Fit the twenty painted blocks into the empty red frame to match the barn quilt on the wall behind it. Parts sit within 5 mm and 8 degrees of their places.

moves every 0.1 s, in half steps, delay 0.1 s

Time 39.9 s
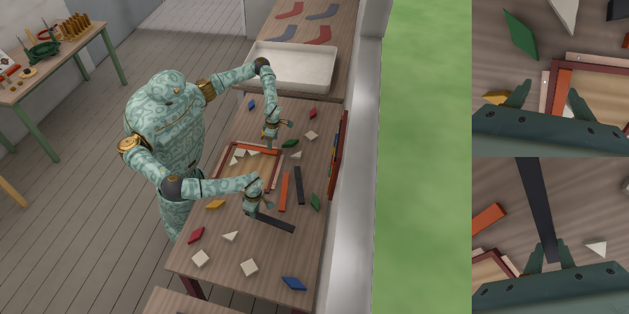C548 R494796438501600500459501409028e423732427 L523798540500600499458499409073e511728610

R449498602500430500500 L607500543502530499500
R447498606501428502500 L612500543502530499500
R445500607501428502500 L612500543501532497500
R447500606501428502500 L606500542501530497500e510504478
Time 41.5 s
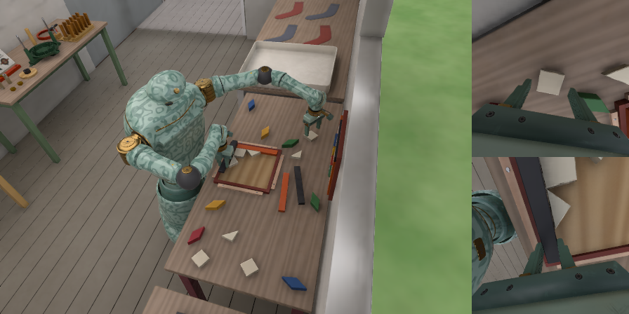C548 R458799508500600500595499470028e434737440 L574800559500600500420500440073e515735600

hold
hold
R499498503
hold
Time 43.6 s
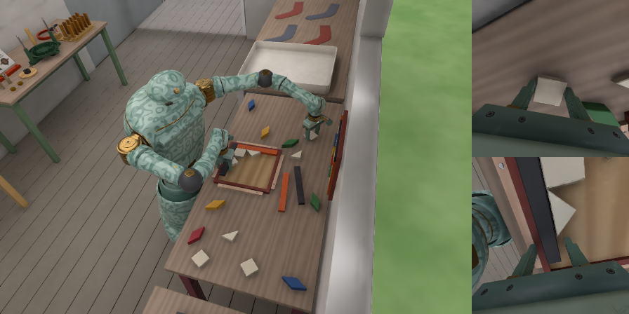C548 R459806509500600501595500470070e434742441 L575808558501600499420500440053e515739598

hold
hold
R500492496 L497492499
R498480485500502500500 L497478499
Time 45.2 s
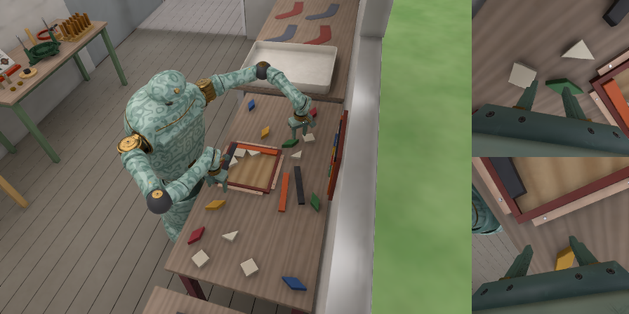C548 R453799474500600500589500455072e409738416 L555796548500600499407500464048e513732606

hold
R499500498 L501500502500500500525
R497498490500502500500 L506500503500504500500
R495498480 L514502508500508500500
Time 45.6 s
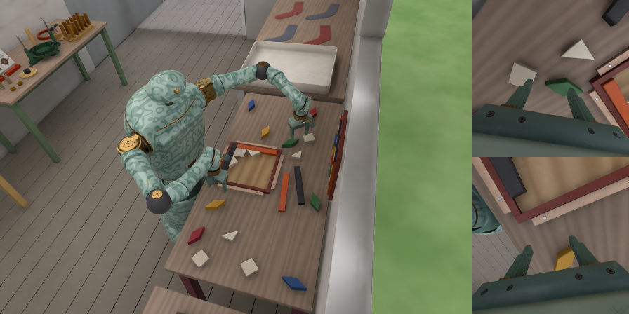C548 R452799473500600500589500454072e408738415 L556796548500600499406500466073e513732606

R492498458500506500500 L531506517500514500500
R488500437500510500500 L545508522500520500500
R485500416500512500500 L547508521500520500500
R483500401500512500500 L543508521502518499500
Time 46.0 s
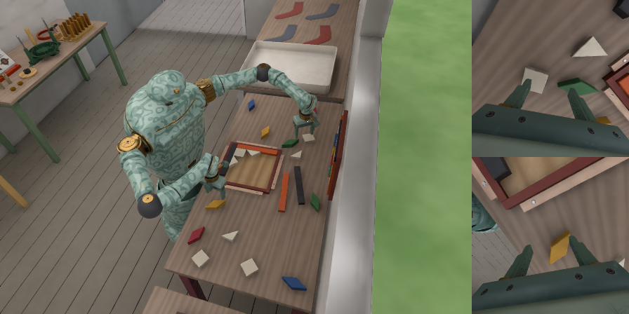C548 R451799462500600500586500450072e401738411 L563798551499600499403499477073e513734604

R480498391500514500500 L531506517502514499500
R479498387498516501500 L521504511499510498500
R478500385498516501500 L511500507499506498500
R478500385498516501500 L505500504
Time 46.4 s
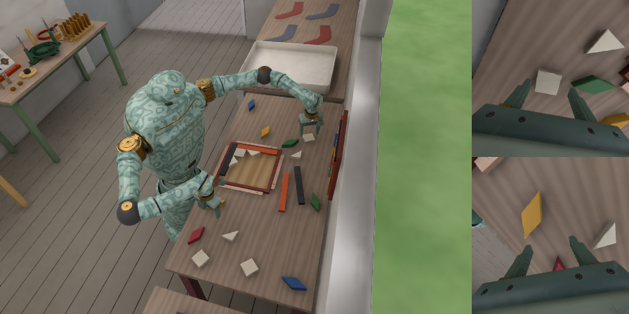C548 R446799438500600501580501440072e383739406 L569799554500600500401500486073e515736601

R480500384497516499500
R482500387497516499500 L500498500
R482498395500514500500
R483498405500514500500
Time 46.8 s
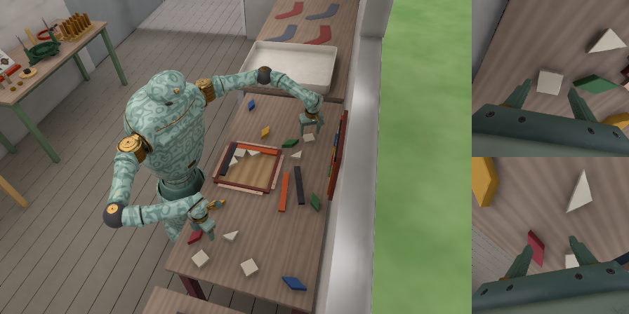C548 R441799410500600501572501430072e369740404 L570799554500600500401500487073e515736601

R486500422497512499500
R489500439497508499500
R493498457498506501500
R495498473
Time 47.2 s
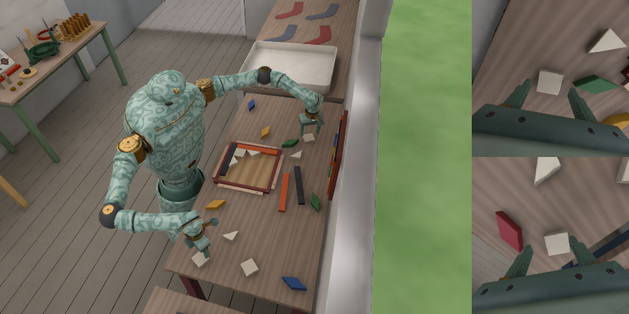C548 R439799396500600501567500426072e367741404 L570799554500600500401500487073e515736601

R496498486
R499498494
R499498498499502498500
hold
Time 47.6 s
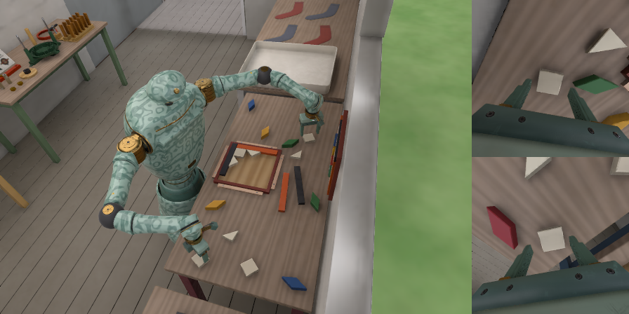C548 R438799393500600500566500425072e367741404 L570799554500600500401500486073e515736601

R498500501500500500500
hold
L500502500
L499514498
L501526497500498500500
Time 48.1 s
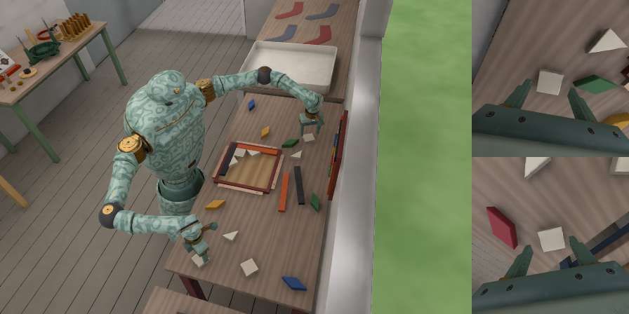C548 R438799393500600500566500425072e366741404 L570800554500600500401500486073e515736601

L502532499
L500532500499500498500
L498522501
L498514501
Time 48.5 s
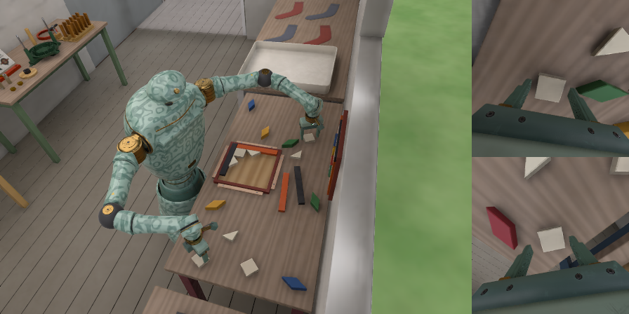C548 R438799393500600500566500425072e366741404 L570806554500600500401500486073e515739600

R500498500
hold
hold
hold
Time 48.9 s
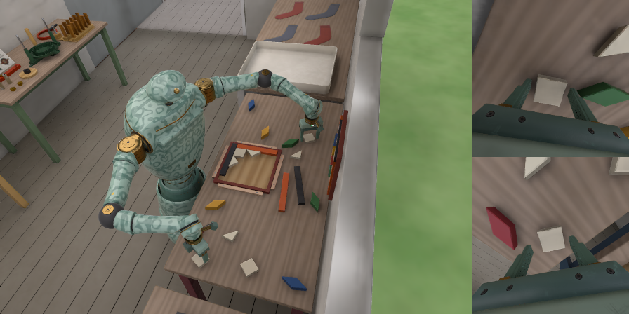C548 R438799393500600500566500425072e367741404 L570808554500600499401500486073e515740600

L498498501500500500475
hold
hold
hold
L500492500
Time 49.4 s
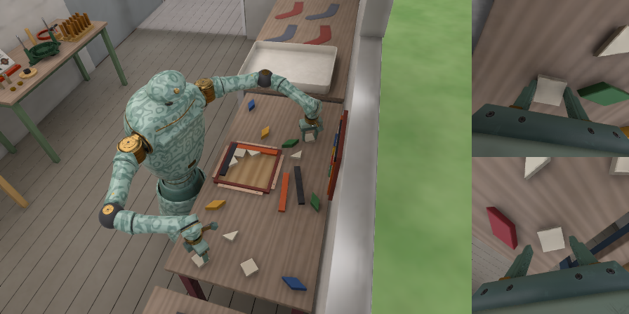C548 R438799393500600500566500425072e367741404 L570808554500600499401500486053e515740600

L500480500
L495464499
L485452495500502500500
L470454485500506500500
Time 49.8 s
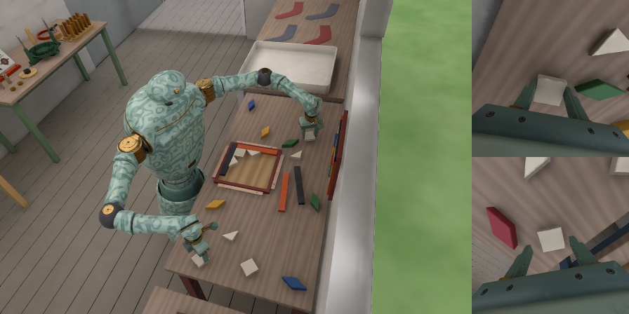C548 R438799393500600500566500425072e367741404 L569803554501600499401501486053e515738601

L451464476501510502500e492476518
L432478464501514502500e492482518
L415490455501518502500e493488516
L403498450499520503500e496490509
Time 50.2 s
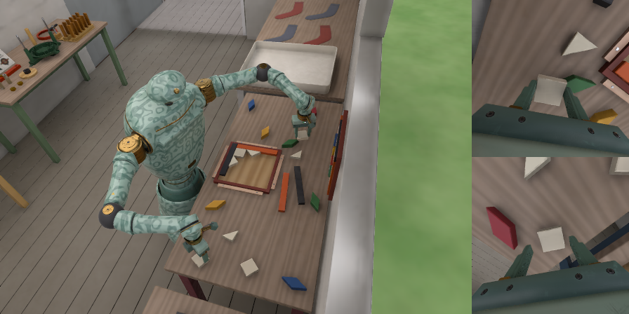C548 R438799393500600500566500425072e367741404 L555796546501600500400501497053e513733605

L397500447499522503500
L393500445499522503500
L393498445501522502500
L397500447500522500500
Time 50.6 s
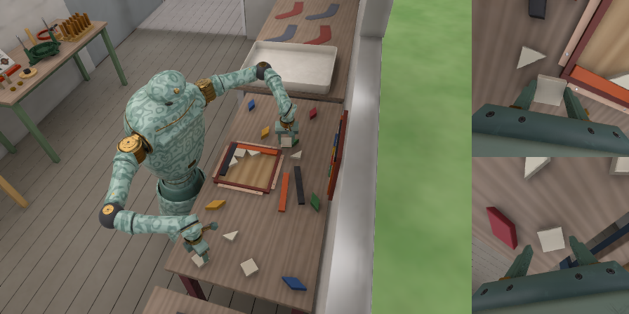C548 R438799393500600500566500425072e367741404 L535796536500600500401500511053e513732605

L404502452498520501500
L417506458499518503500
L434510467501514502500
L450512474501510502500
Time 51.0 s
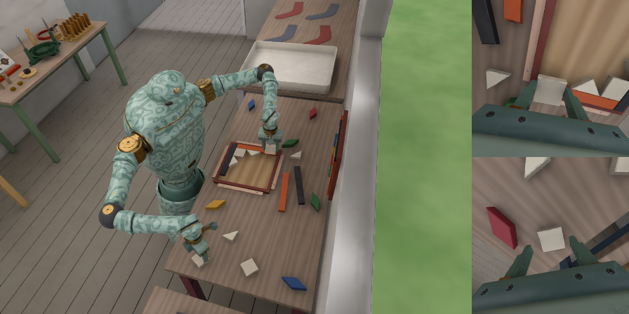C548 R438799393500600500566500425072e367741404 L514797525501600500404501526053e515731597

L466510483499506503500
L481506491498504501500
L491502496
L495500499
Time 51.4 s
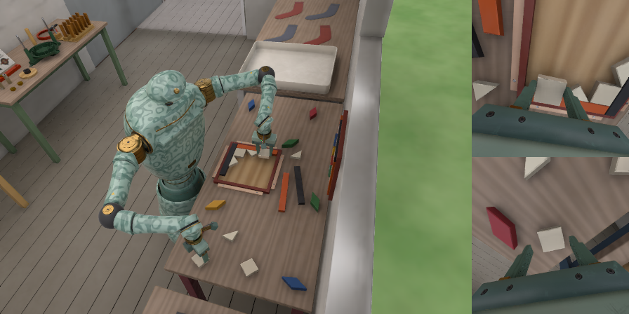C548 R438799393500600500566500425072e367741404 L509799523500600500404500530053e516731594

hold
hold
hold
R501514502 L499508498
R503528501 L499516494499502498500
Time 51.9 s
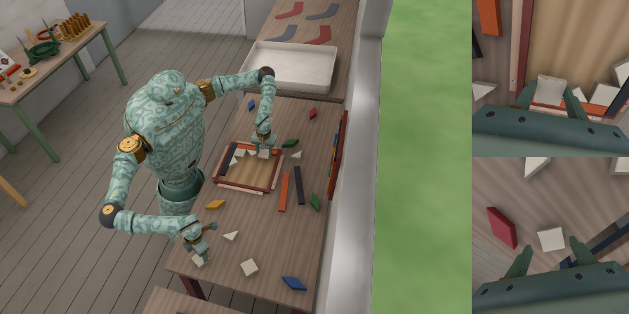C548 R439800393500600500566500425072e367741404 L509800522500600500404500530053e516732594

R503534501 L500518496
R502530499 L499516498
R501522502 L498516501
R501512502 L498518501
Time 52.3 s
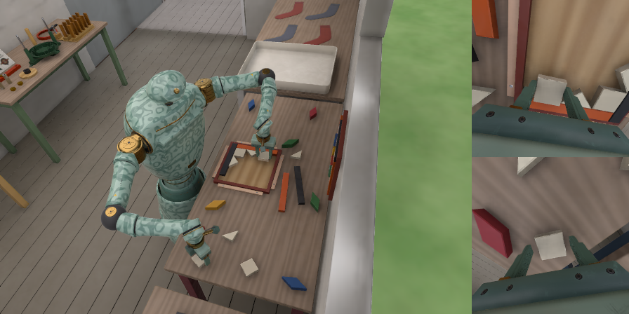C548 R439807393500600500566500425072e368744404 L509803522500600499405501530053e516734593

R498506501 L500512500
L500506500
R498498501 L498502501
hold
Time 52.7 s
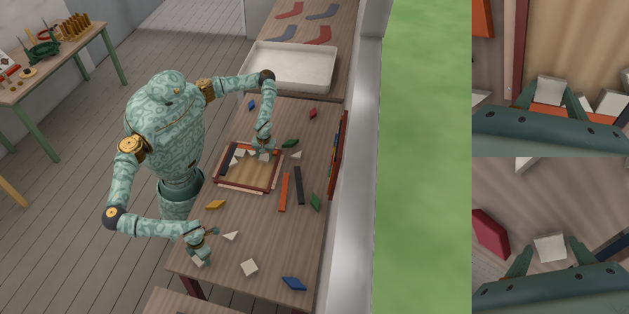C548 R439808393500600500566500425072e368745404 L509806522500600499405501530053e516735592

hold
hold
R500498500499500498476 L501500502500500500510
L501500502500500500508
hold
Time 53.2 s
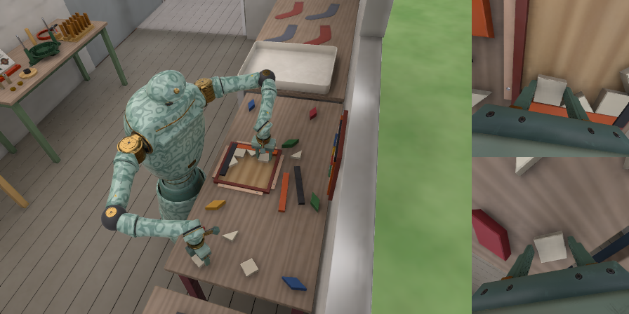C548 R439808393501600500566499425054e367745404 L509806522500600499405500530062e516735593

hold
R498492501 L498492501
R498480501500500500494 L498478501
R501464506 L500468500500496500500
R505454516502504499500 L504462500500490500500
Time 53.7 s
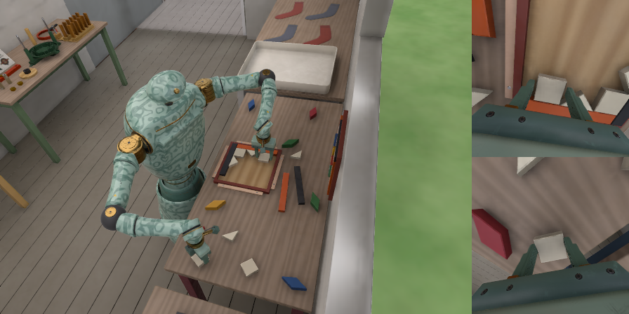C548 R439805393501600500566499425053e367743404 L509803522500600499405501530061e516733593

R508454533500510500500 L513470502500480500500
R514464555501514502500 L523486503500466500500
R521480578501520502500 L530498503500452500500
R528492598500526500500 L537500504500440500500e498486501
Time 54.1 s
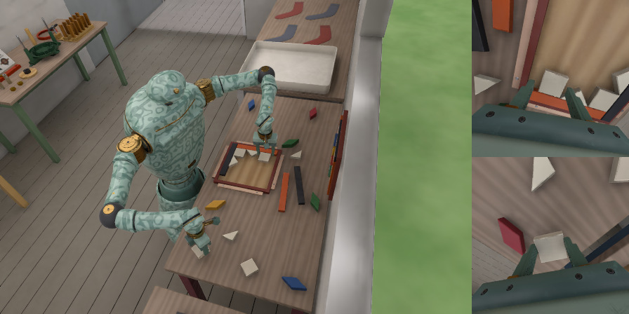C548 R441797400501600500561500421053e368740404 L511798522500600499401500515061e516731594

R529496608500530500500 L543498505502430499500
R530498617502530499500 L545498506502426499500
R531500619502532499500 L545500506500426500500
R531500619502532499500 L547500505499426498500
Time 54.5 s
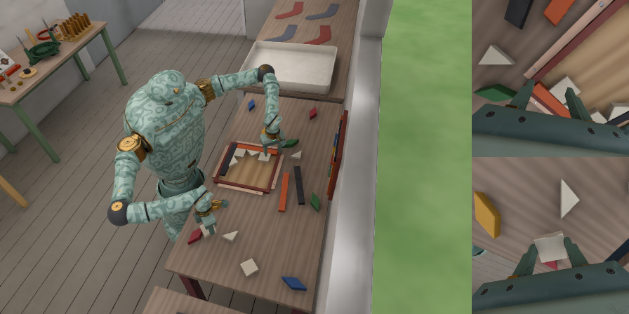C548 R448796423501600499543499410053e377737405 L521798523500600500407500464061e516728593

R531498619502532499500 L545498506499426498500
R532498621500532500500 L545498506500426500500
R534498620500532500500 L548500506500424500500
R534500620502532499500 L547500505501424497500
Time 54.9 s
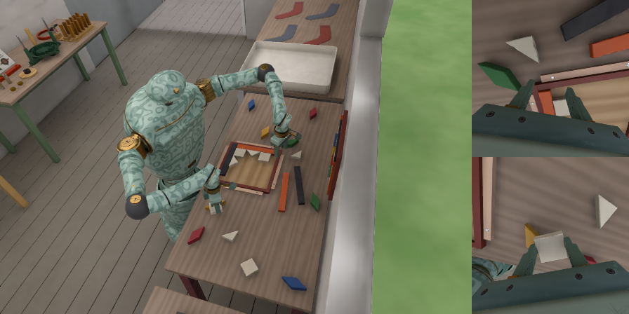C548 R455796450500600499519499402053e395733409 L531798524500600500441500420061e516727592

R531498619502534499500 L544498504501426497500
R531498619502534499500 L544496504499426498500e501488483
R532500613502530499500 L545498506500428500500e500488484
R530500605502528499500 L543498505499434498500e501494486
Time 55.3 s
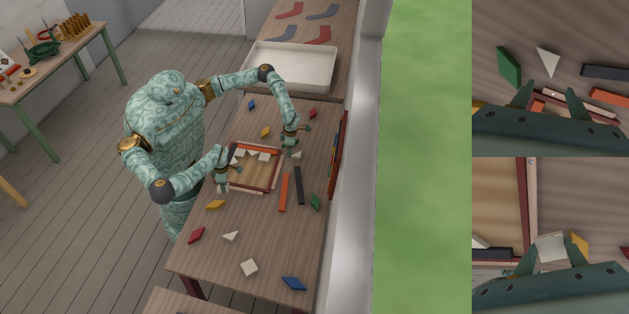C548 R462796476500600499494499400053e416728422 L541798524500600500495500400061e516725590

R526502591502526499500 L535498505499444498500e500494488
R521508574502520499500 L525500504500454500500
R517512555502514499500 L519500500502466499500
R511510538502510499500 L513504502501478497500
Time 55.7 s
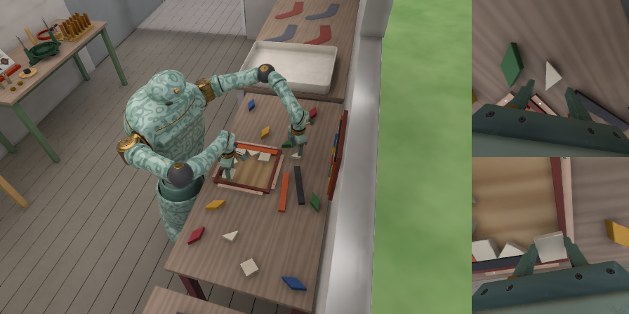C548 R468797496499600499476499403053e430726436 L550798525499600500538500407061e516724586

R506506522502506499500 L508504502499486498500
R502502511
R500500504 L500500500500498500500
hold
